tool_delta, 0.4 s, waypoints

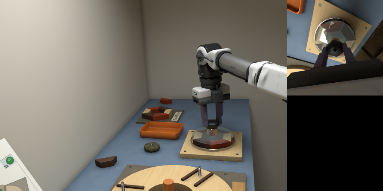R 192 376 932, 0 100 0, 95 0 32, 40. Camera 467, -3 27 96, 100 9 0

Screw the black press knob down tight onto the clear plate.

R500500500500500603490
